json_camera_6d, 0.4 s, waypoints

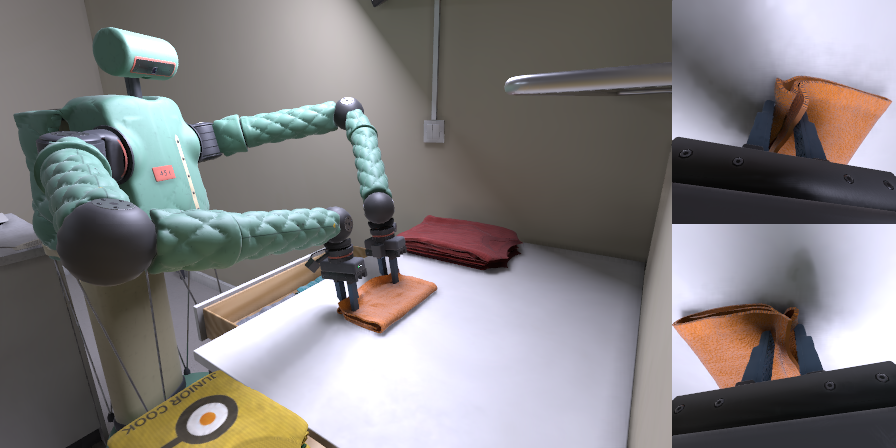R 34 203 944, 18 97 18, -75 2 66, 25. L 156 157 1081, 18 97 17, 75 -2 -66, 23. Base. Camera 1285, -4 -96 -29
{"right": {"position": [0.034, 0.203, 0.944], "rotation": [-0.635, 0.252, -0.730, -0.752, 0.015, 0.659], "gripper": 0.025}, "left": {"position": [0.156, 0.157, 1.081], "rotation": [0.637, -0.247, 0.731, 0.750, -0.021, -0.661], "gripper": 0.023}, "base": [0.000, 0.000, 0.000]}

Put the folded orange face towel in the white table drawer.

{"right": {"position": [0.037, 0.206, 0.941], "rotation": [-0.636, 0.250, -0.730, -0.751, 0.014, 0.660], "gripper": 0.017}, "left": {"position": [0.160, 0.160, 1.079], "rotation": [0.637, -0.247, 0.730, 0.750, -0.020, -0.661], "gripper": 0.016}, "base": [0.000, 0.000, 0.000]}
